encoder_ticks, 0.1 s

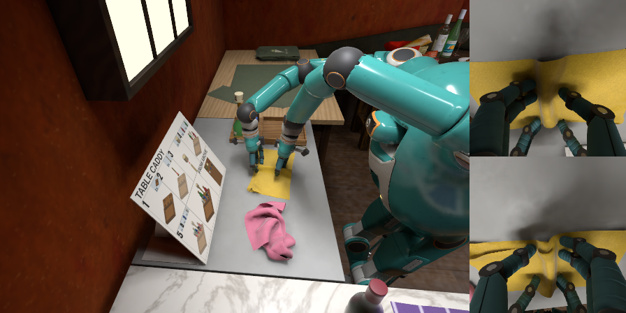R joints 88 40 -81 71 95 -82 148, 517 -124 18, -17 2 -98, -16 -99 1, 34, tips 0 -26 145, 12 26 146, -12 24 147. L joints 133 3 -133 86 -54 28 157, 431 -107 18, 16 -7 -98, 28 96 -3, 33, tips 0 25 146, 12 -26 146, -12 -23 147. Torso joints 463. Base. Camera 484 719 711, 11 -78 -61, -99 -11 -4
3050,2500,1129,2862,3129,1119,3731,34,0,-26,145,12,26,146,-12,24,147,3559,2080,537,3022,1435,2364,3835,33,0,25,146,12,-26,146,-12,-23,147,463,0,0,2048

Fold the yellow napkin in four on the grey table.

3046,2504,1131,2862,3131,1121,3725,26,0,-22,145,12,22,147,-12,19,147,3560,2073,537,3017,1436,2368,3838,23,0,19,146,12,-22,147,-12,-18,147,462,0,0,2048
